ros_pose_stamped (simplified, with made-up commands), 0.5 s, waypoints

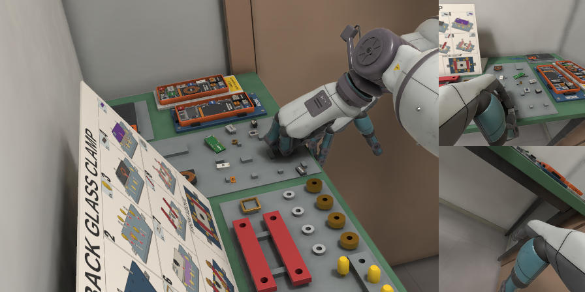R 351 -147 677, -9 -2 -100, 100 3 -9, 119, tips 21 -14 152, 30 130 154, 6 130 154. L 497 53 855, 12 -46 -88, -93 -36 6, 5, tips 24 -39 133, 27 -75 135, 9 -54 84. Base. Camera 585 902 1407, 6 -84 -54, -99 1 -11
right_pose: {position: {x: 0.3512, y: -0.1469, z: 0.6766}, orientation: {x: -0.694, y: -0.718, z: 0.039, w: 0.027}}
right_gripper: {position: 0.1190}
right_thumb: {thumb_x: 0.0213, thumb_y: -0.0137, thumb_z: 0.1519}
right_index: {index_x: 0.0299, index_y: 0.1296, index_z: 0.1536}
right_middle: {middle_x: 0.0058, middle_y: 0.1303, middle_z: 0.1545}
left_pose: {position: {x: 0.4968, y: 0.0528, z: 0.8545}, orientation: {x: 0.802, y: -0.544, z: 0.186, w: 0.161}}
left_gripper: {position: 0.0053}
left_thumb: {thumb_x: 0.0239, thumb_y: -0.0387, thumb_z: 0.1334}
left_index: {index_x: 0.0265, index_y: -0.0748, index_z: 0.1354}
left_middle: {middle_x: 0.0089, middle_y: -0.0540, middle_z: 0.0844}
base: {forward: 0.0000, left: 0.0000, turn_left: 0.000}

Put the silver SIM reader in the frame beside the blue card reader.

right_pose: {position: {x: 0.3512, y: -0.1472, z: 0.6769}, orientation: {x: -0.697, y: -0.716, z: 0.034, w: 0.024}}
right_thumb: {thumb_x: 0.0212, thumb_y: -0.0135, thumb_z: 0.1519}
right_index: {index_x: 0.0300, index_y: 0.1295, index_z: 0.1536}
right_middle: {middle_x: 0.0057, middle_y: 0.1302, middle_z: 0.1545}
left_pose: {position: {x: 0.5542, y: -0.0012, z: 0.9163}, orientation: {x: 0.807, y: -0.567, z: 0.120, w: 0.113}}
left_gripper: {position: 0.0000}
left_thumb: {thumb_x: 0.0241, thumb_y: -0.0411, thumb_z: 0.1321}
left_index: {index_x: 0.0266, index_y: -0.0721, index_z: 0.1343}
left_middle: {middle_x: 0.0089, middle_y: -0.0549, middle_z: 0.0831}
base: {forward: -0.0002, left: 0.0001, turn_left: 0.000}
